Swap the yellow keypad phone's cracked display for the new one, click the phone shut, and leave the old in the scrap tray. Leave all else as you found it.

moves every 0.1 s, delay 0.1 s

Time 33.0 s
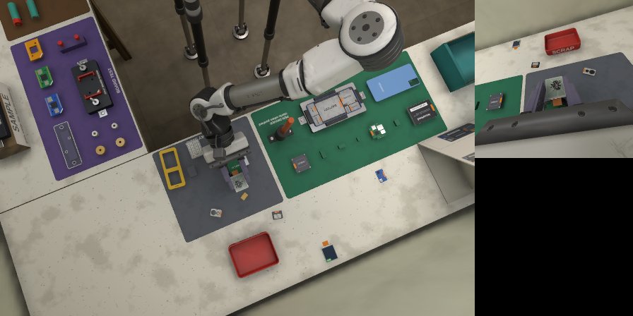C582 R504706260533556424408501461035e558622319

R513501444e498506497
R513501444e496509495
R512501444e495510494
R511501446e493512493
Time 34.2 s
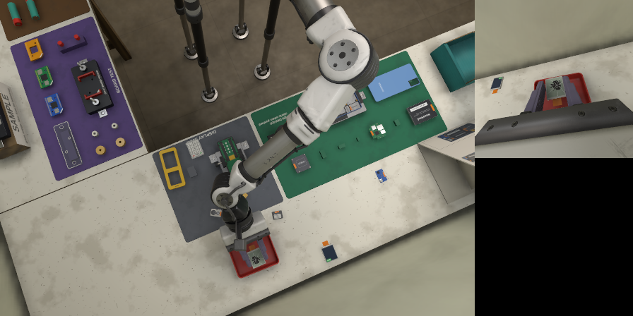C582 R513708213532556423408500461035e552632314

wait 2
R499506499
R497512498
R497518498
R498520499
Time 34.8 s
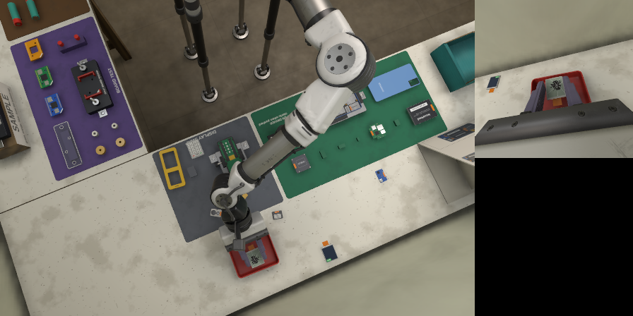C582 R513712213532556423408500461035e552634313

R499518500
R500514500
R500510500
R500507500500500501509
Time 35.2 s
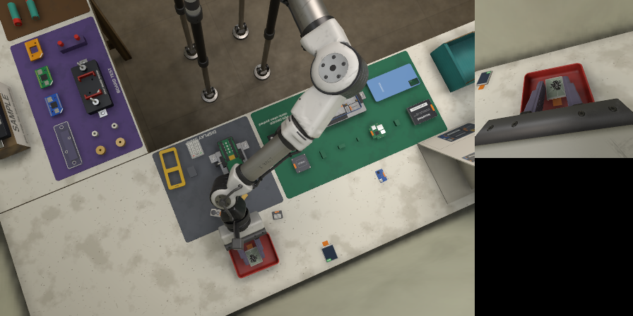C582 R512719212532556423408500461035e550640312

hold
hold
hold
hold
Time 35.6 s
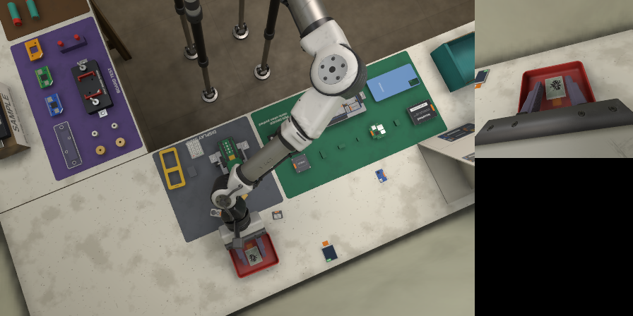C582 R512720212532556423408500461044e550641312

hold
R500495500501500500503e498492500
R502488500
R509478500
R520475501
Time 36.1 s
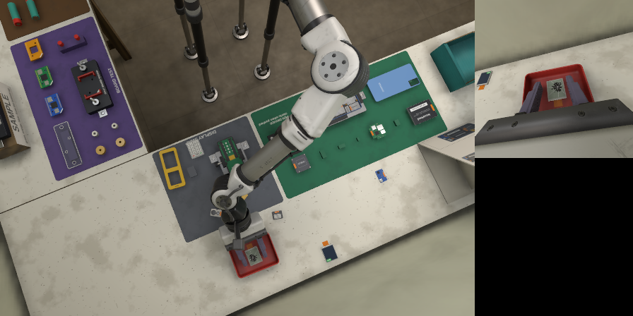C582 R513717212532556424408500461047e550638312

R536481501499501500500
R548491503e530488518
R555498503500501500500e531491520
R555499503501502500500e529492520
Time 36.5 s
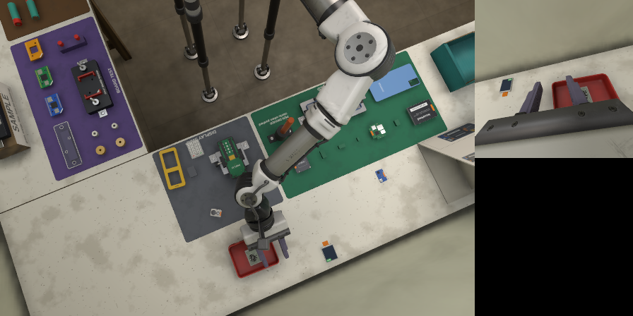C582 R529710213531556423407500462047e560632317

R555499502e527494520
R554499502500501500500e525496520
R552500503500501500500e523499519
R547501502e523505519
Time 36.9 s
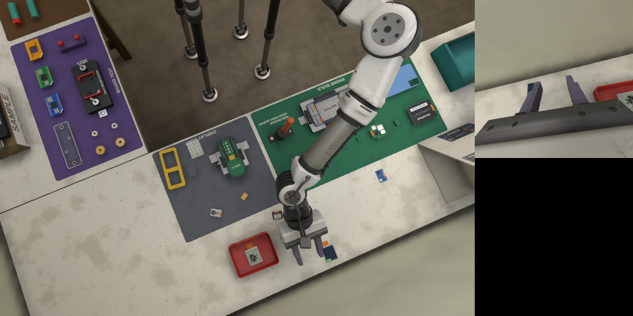C582 R551710214530556423407500464047e571630326

R536506502500501500500e521514516
R524513501
R512514500
R504511500
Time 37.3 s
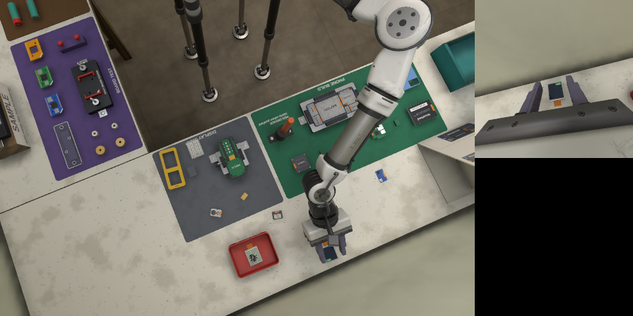C582 R565713214529556423406500465047e579634332

R500506500
hold
hold
hold
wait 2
